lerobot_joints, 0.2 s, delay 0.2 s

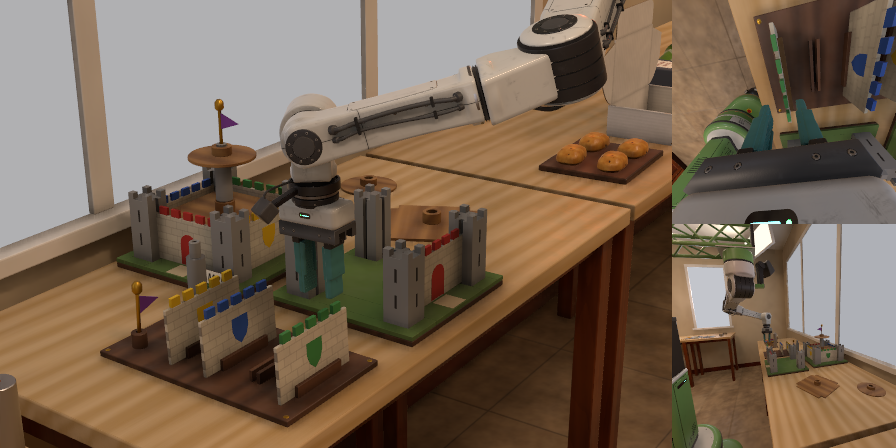R joints -114 80 104 80 -81 -77 123, 485 493 150, -4 -1 -100, 100 -1 -4, 34. Torso joints 559. Base. Camera -371 1609 771, 56 -75 -35, -81 -59 -2
{"j1.pos": -114.5, "j2.pos": 79.8, "j3.pos": 103.6, "j4.pos": 79.5, "j5.pos": -81.1, "j6.pos": -76.9, "j7.pos": 122.9, "grip.pos": 36, "t1.pos": 559.3, "forward.pos": 0.0, "left.pos": 0.0, "turn_left.pos": 0.0}

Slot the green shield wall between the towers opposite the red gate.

{"j1.pos": -112.1, "j2.pos": 78.9, "j3.pos": 102.5, "j4.pos": 72.1, "j5.pos": -81.5, "j6.pos": -76.5, "j7.pos": 127.8, "grip.pos": 36, "t1.pos": 559.5, "forward.pos": 0.0, "left.pos": 0.0, "turn_left.pos": 0.0}
